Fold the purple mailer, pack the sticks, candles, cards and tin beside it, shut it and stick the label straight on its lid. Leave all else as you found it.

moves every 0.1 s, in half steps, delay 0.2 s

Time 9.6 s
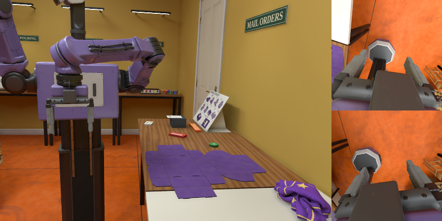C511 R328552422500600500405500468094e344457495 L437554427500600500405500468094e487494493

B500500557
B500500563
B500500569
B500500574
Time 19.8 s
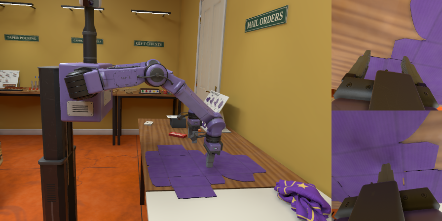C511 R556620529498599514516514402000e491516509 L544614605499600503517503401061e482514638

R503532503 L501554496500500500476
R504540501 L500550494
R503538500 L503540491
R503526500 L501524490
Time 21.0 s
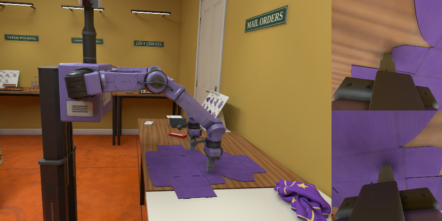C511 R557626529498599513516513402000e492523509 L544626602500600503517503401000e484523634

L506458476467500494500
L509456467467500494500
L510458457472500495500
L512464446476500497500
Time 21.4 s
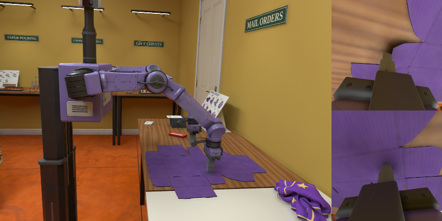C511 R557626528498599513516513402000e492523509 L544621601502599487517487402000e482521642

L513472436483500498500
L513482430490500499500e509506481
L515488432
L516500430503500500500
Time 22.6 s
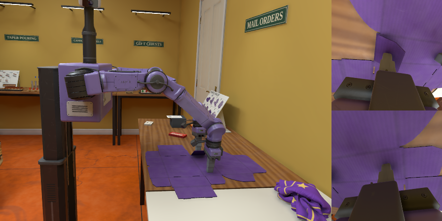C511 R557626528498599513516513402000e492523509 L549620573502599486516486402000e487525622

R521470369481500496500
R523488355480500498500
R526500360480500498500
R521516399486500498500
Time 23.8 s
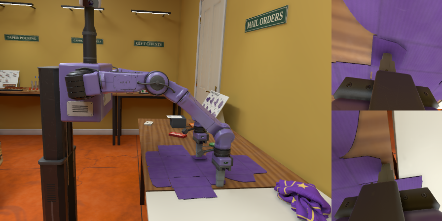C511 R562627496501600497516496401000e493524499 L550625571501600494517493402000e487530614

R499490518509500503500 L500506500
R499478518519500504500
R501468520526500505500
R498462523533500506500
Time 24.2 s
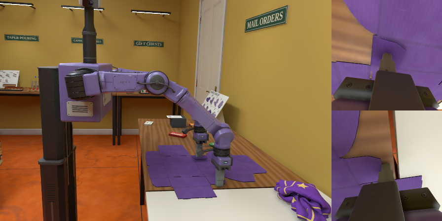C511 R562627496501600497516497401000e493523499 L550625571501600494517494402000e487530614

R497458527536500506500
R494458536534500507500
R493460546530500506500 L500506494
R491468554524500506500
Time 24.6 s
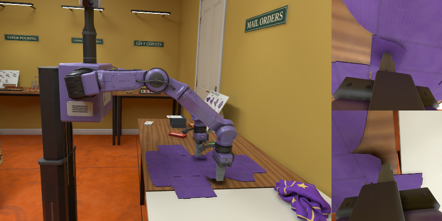C511 R562620498498599512516512402000e493519493 L550625572501600494517494402000e487530614

R489476564519500504500
R490484567511500502500
R491488568e497482533
R488500571497500500500
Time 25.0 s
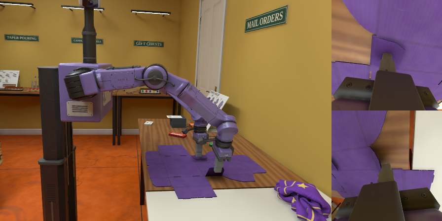C511 R560614506495596526516526405000e493515490 L550625571501600494517494402000e487530614

R488514571490500499500
R488528568483500498500
R489538558479500496500
R492546547477500495500
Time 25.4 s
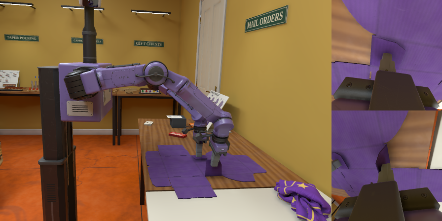C511 R559613518496596526516526405000e492513497 L550625571501600494517494402000e487530614

R494548536477500495500
R498546526481500496500
R498542517486500498500
R499528510
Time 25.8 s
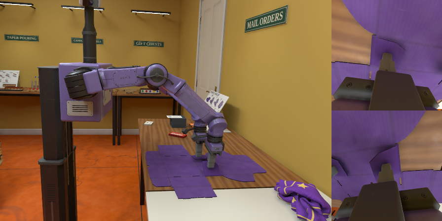C511 R557620526498599514516514402000e491516508 L550625571501600494517493402000e487530614

R501508501 L500500500
R504466487503500500500 L498464514496500499500
R506426470507500501500 L493420531493500499500e492432570
R503390453 L485386549493500499500
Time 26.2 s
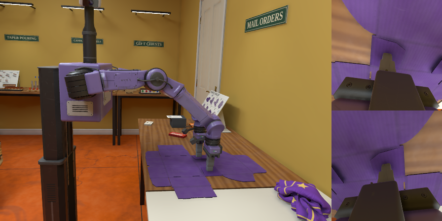C511 R557625528499600507516507402000e491521512 L550625571501600494517494402000e487530614

R488380451 L468378558
R451404459 L435406557
R414436469 L404442556501500501500e456410588
R382472480 L377478552504500501500e453426582
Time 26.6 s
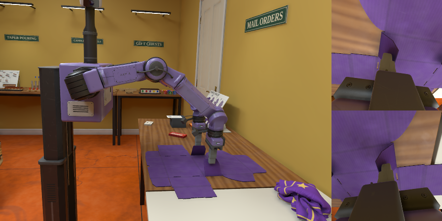C511 R557610522499599510516510402000e489507508 L548610577502600491517490402000e486517626

R369492490 L367498548506500503500
R365514495 L363516541506500503500
R368530497501500501500e465452503 L362530533507500504500
R371546497503500503500e480472498 L365544524510500504500
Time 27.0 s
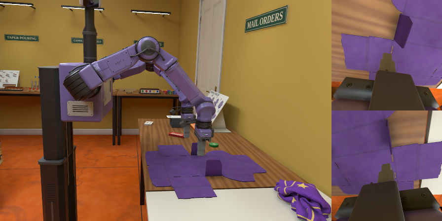C511 R541602518499599510516510402000e481489507 L530603587502600492517492402000e478503640

R377556500 L368552519510500504500e488470492
R380562500503500503500 L369556517511500502500e498476479
R387560501503498503500 L376552516510500504500
R418542500 L410536512
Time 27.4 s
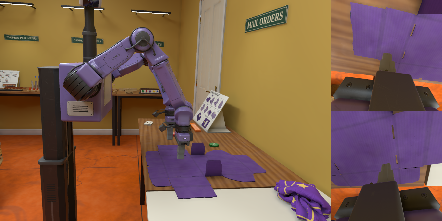C511 R519609519499599511516512402000e477482507 L508610592501600497517497401000e474495642

R456522500 L452518504
hold
L499502501
hold
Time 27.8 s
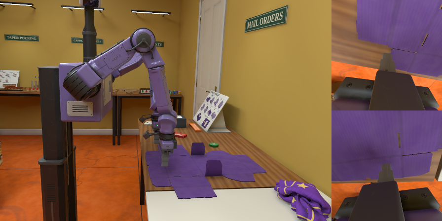C511 R504617519498599513517513402000e478483504 L491617594500600502517502401000e474493638

hold
hold
R480510501 L479510502503500500500
R465520500503500500500 L461518504
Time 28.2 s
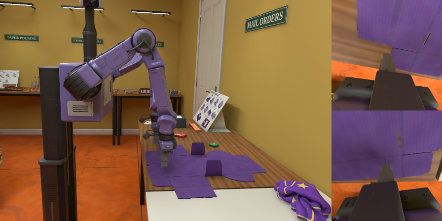C511 R504617519497599513517513402000e478483504 L491617595499600502517502401000e474493638

R463520501 L461518504
L476508502
hold
hold
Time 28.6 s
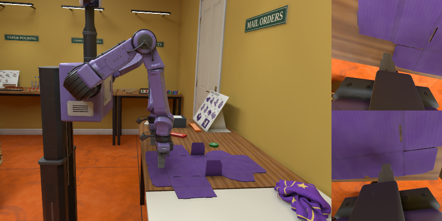C511 R500619519498599514517514402000e479484502 L487619595500600503517503401000e475492635

hold
R500518497 L503522497501500501500e514520491
R500534497500502500500 L504542493e525536482
R500544497 L504552490e529542475
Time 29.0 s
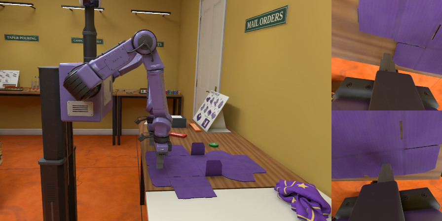C511 R499620519498599514517514402000e480484502 L486619595500600503517503401000e475492635

R501538499 L504542490e522534479
R501526499 L503526491e514520483
R500514500 L501512490501502499500e508510488
L501506487
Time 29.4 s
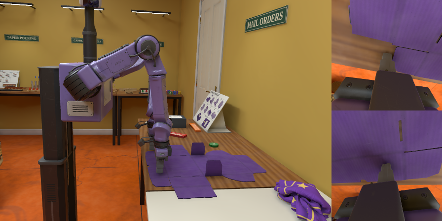C511 R499626519497599514516514402000e483490501 L486626594499600504517504402000e479498632

L502506483
L502500483494500500500
L501492484489500500500
L504480490481500496500
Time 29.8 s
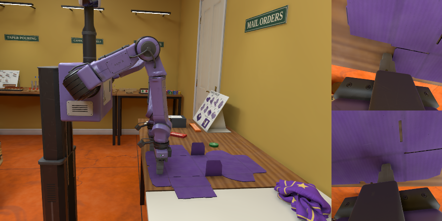C511 R499626519498599514516514402000e484490501 L486627593500600505516505401000e480499630

L504466487474500495500
L506458481469500495500
L506456476467500494500
L509456467467500494500
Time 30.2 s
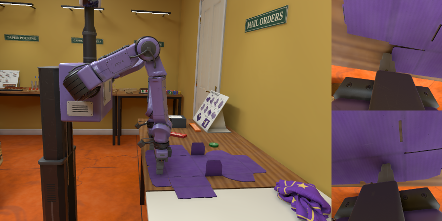C511 R499626519498599514516514402000e483490501 L486625592501600497516497401000e478497635

L510458457470500494500e471498555
L512464446476500497500
L513470436481500496500
R499510501501500501500 L516484430
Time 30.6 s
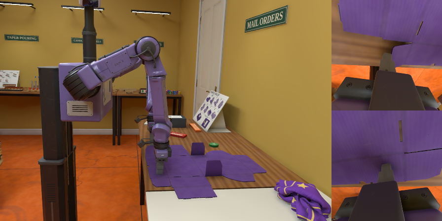C511 R499626518498599513516513402000e483490501 L487617589504598480516480403000e472495646

R499510501 L516488430
L515500429503500503500
L513512430510500504500e537510422
R500510503 L513526433516500504500e539518411
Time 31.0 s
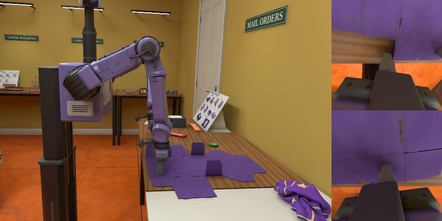C511 R499626518498599513516514402000e483490501 L489613578505596473515472405000e473495643

L512536440520500502500e538526407
L510544452521500504500
R500506497500500500500 L507548463523500505500
R505484469496500499500 L505546474519500504500
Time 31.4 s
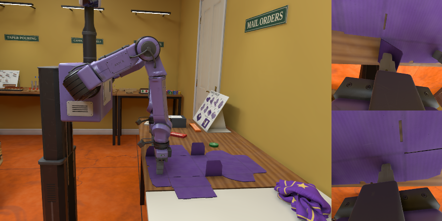C511 R499626518498599513516513402000e483490501 L491617567503598480516480403000e479497629

R510464433490500499500 L502540483514500502500
R519460392483500498500 L501526490
R522472370481500496500 L500514494504500501500
R523490358479500496500
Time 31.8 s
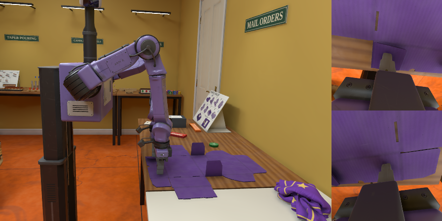C511 R500624514498599511516511402000e482488501 L492624561501600492516492402000e483503616

R525500362480500498500
R521516399484500499500
R512532443
R505540483
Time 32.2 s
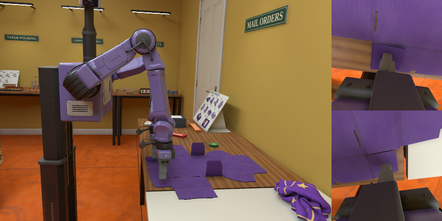C511 R503621492500600500516500401000e481485496 L492625561501600494517494402000e483503614

R500536500
R500524508
R498512511
R499504513
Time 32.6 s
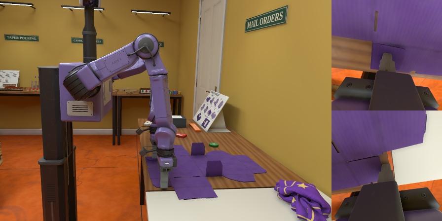C511 R504626485500600497516497401000e484490494 L492625561501600494517494402000e483503614

R498504517
R498498517504500501500
R499490518511500502500 L500508500
R498478520520500502500
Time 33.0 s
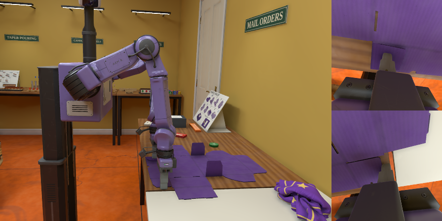C511 R504627486501600495516495401000e484491496 L492625561501600494517494402000e483503614

R498468520528500505500
R497462524533500506500
R497458530537500507500
R494458538534498507500
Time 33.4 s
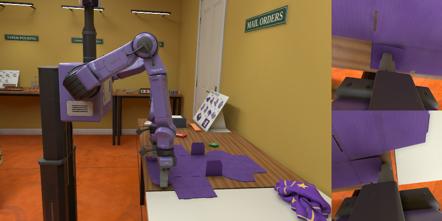C511 R504624487500600503516503401000e483488489 L492625561501600494517494402000e483503615

R495460547530500506500 L501508496
R491466557524500503500
R490474567519500504500
R490484567511500502500
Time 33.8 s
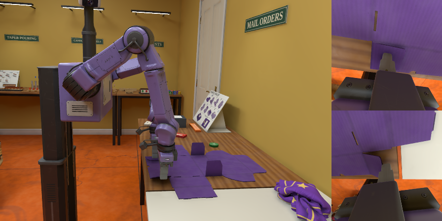C511 R503617490497598520516520403000e478484476 L492625561501600495517495402000e483503615

R491490568
R488502568497500500500
R490512570491500497500
R490526567484500496500
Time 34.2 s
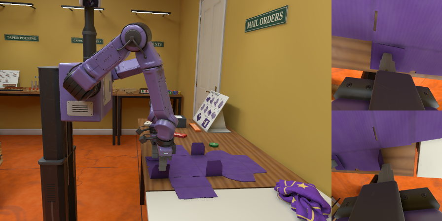C511 R501613502495596528516528405000e476482475 L492625561501600494517494402000e483503615

R491536560480500495500
R493544548479500496500
R496548537479500496500
R497546524480500498500
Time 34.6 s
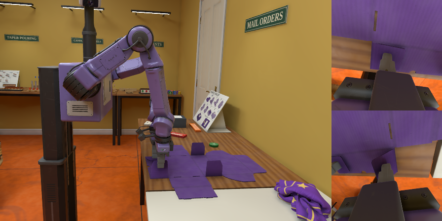C511 R500616513497598520516521404000e479483489 L492625561501600494517494402000e483503615

R498542517486500498500
R499528510491500497500
hold
hold
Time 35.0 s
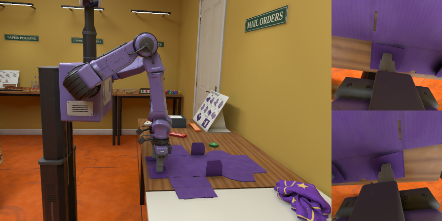C511 R499624518498600508516509402000e481488506 L492625561501600494517494402000e483503615

hold
R504466484503488503500 L498466514496514499500
R506426470507472504500 L495426528493530499500e477458580
R508394456507452504500e447416442 L494394541493550499500e466450613
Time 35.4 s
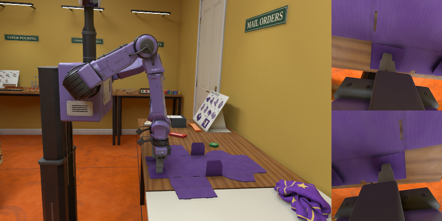C511 R499625518500600507516507402000e481488509 L492625561501600494517494402000e483503615

R504390455504436501511e440420450 L494392538494566500510
R501410460501428499500e446438464 L509412519500576500500
R503434467500424497518 L531436496504580498513
R502464477497422497500 L558466464508580497500
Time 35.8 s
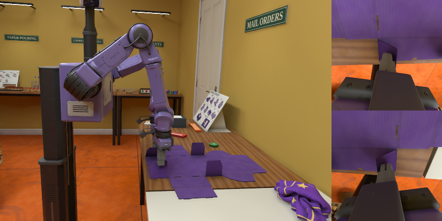C511 R500611513496599509538510408011e474477501 L491611566500600491493491401010e479497629

R502484486497422494518 L577488441513578495515
R500496492497424494500 L585506426511576494500e539556429
R498500496497424494519 L587518425508576491523e537570431
R497500497497424494500 L584534428495574487500e531580452
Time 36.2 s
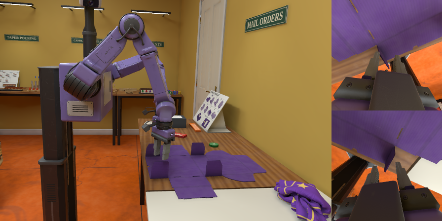C511 R500602508495600506574508433047e468472497 L499603563498600495449494414038e480499630

R499502499496424493518 L583548429484574485522e524590471
R500502497497426492500 L580560432474572484500
R500502497498426493510 L574564435470570485511
R499500499497438494500 L563558447474560487500
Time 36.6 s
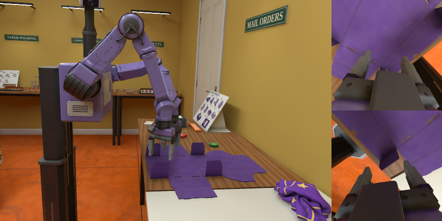C511 R500602508496600503596504472084e468471495 L513608550501600496417499444083e485512621

R499500499498450496500 L550548459478546488500
L529528475487528491500
R499500499500486500500 L514514488
hold
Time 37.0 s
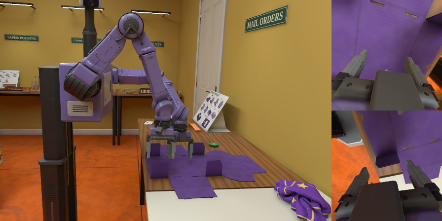C511 R500603507500600500599500510094e468471494 L524617540503598480402498478094e487527618

hold
hold
R499538499 L501516499497500500500
R497570497 L500532497
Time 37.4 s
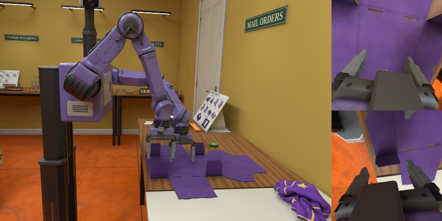C511 R500603507500600500599500517094e468471493 L525619538504597477401500484094e487530618

R497586497 L498544496
R504570498 L500542497e498530490
R513542501 L499534499e498528493
R519516504 L497524500
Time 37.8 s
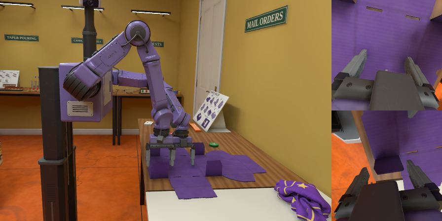C511 R499613507499600500599501516094e474477496 L525624538504597476401500484094e487532617

R527496506
R533484506 L497524500
R537474504
R541466506
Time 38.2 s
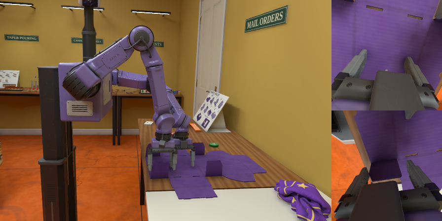C511 R502616507500600500599500517094e478482497 L526625538504597475401500483093e487535617

R553462508
R564464511
R575470513
R581478516 L496524502
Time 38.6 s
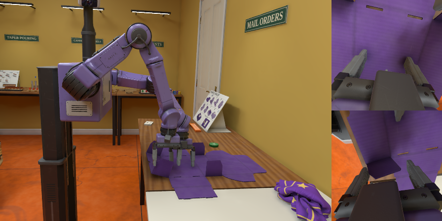C511 R507610508498600500599502517094e477480494 L526625538504597476401500483093e487535616

R581490516
R580500514
R571512512 L497524500
R563518509 L496518499
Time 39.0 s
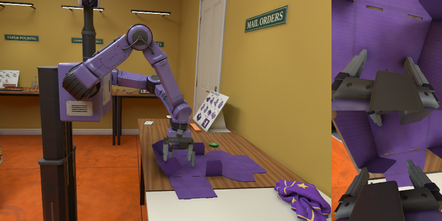C511 R519605510498600499599502517094e477481492 L526625538505597475401500483093e487535617

R553524508 L490484496
R544526506 L483444492501500501469
R528522505 L474400490e502432524
L466374490e498420531
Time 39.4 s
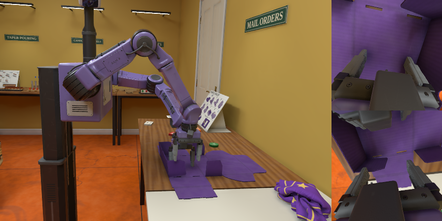C511 R529607512498600500599502516094e481486492 L525625538504597476401500484092e487535617

L444386489e495424528
L429414485
R501512499 L417460483
L419500484
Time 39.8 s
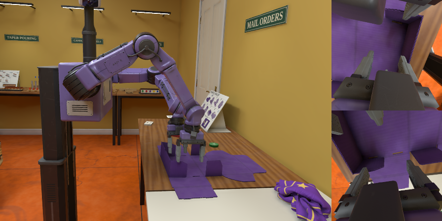C511 R531608512498600500599502516094e483488493 L518606536505597476401501483062e487523621

L439536489
L467554494499500501467e504522490
L493548496e504530496
L504532498
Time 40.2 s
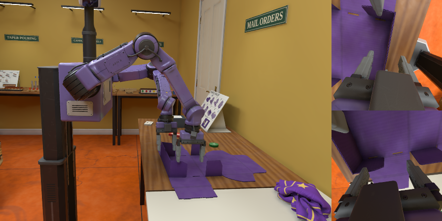C511 R531608512498600500599502516094e483488493 L505606534505597476401501483062e486516621

L508514500
hold
L503502500
L501500499501500501471
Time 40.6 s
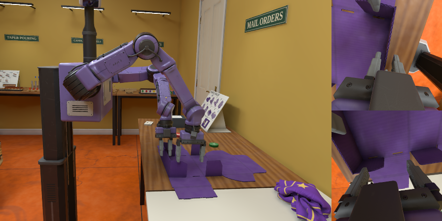C511 R531608512498600500599502516094e483488493 L505611534504597475401500483029e487520620

hold
L501502499
hold
R503508500
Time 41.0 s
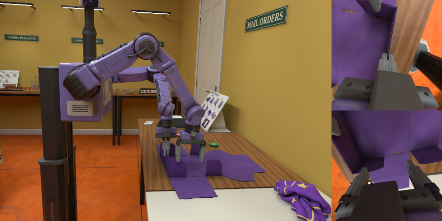C511 R531608512498600500599502516094e483488493 L505611534504597476401499483002e487520620

R518484501 L500510500
R538462503 L500518500
R572458507 L500520500
R594476511
R611496513 L503520500500502500500
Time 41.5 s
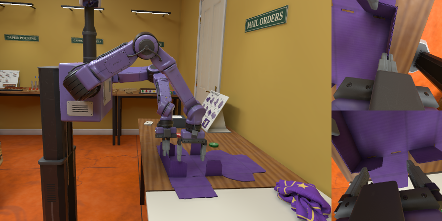C511 R533605512499600500599501516094e483488492 L505611534504597476402499483002e487520620

R615506514
R600506514
R575504510
R547502505
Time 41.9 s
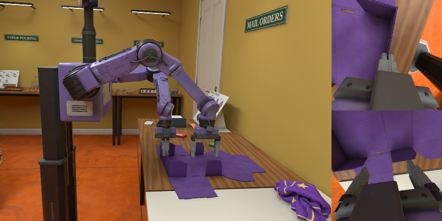C511 R550602514499600500599501517094e487496493 L505611534504597475402500483002e487519620

hold
hold
hold
hold
